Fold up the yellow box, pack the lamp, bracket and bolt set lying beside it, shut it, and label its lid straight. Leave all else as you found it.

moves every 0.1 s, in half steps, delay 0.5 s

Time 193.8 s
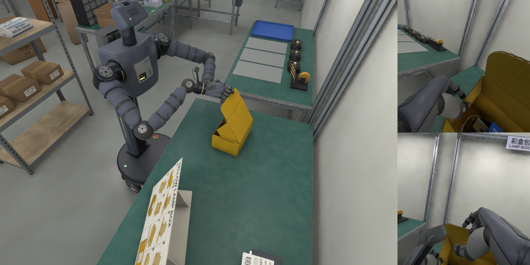C546 R543682496568567529572443462027t515517624i515576626m506543574r490541566l479539559e438696439 L560716507547560435418501442000t516460624i517446625m506455563r490457556l478458551e520690602

R489550505497498491500r500500501e472534505
R493550504496498490500
R496550501495498489500
R500550500495498489500i500496500
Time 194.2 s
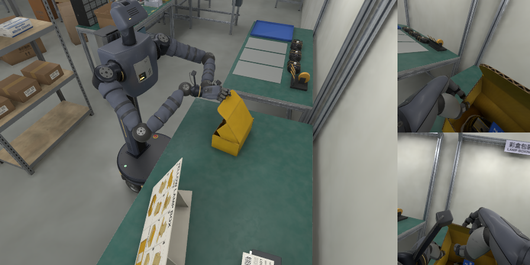C546 R538687498571566526570439462028t515517624i515576626m506543574r490540566l479539559e435702441 L560716507547560436419501442000t516460624i517446625m506455563r490457556l478458551e520690602

R501550499495500489500
R506548497495500489500i500495500
R509544494495500489500 Lt498481492i503522489
R506530497i500494499e487514510 Lt499493498i501508497
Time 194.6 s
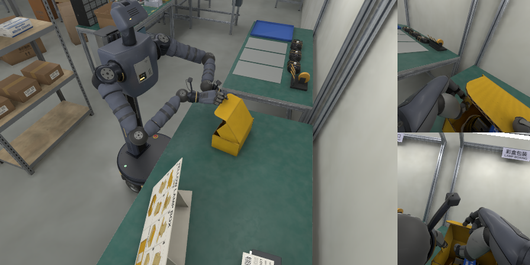C546 R536696499576560524565432465029t515517624i515579626m506543574r490540566l479539559e429709442 L560716507547560436419501442000t515460624i517446625m506455563r490457556l478458551e520690602

R503514497i500493499e497500500 Lt500501500i500499500
Ri500493499 Lt500502500i499498500
Ri500494499 Lt500503500i500498500
R500504497500500500500i500494499 Lt500504500i500497500
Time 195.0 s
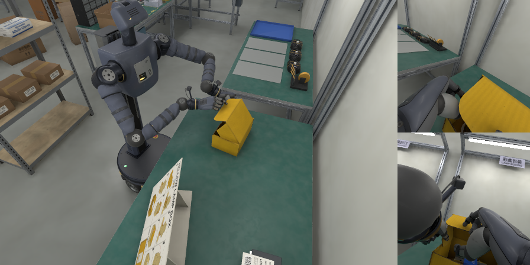C546 R536705499581554521558425469029t515517624i515579626m506543574r490540566l479539560e422718447 L560716507547561436419501442000t515460624i517446625m506455563r490457556l478458551e520690602

Lt500510500i499491499m500501505r500501504l500502503
Lt500512500i498490499m500501504r500501503l500501503
Lt500512500i498491499m500501508r500502507l501502506
Ri500496500 Lt501509500i499498500r500501504l501501503
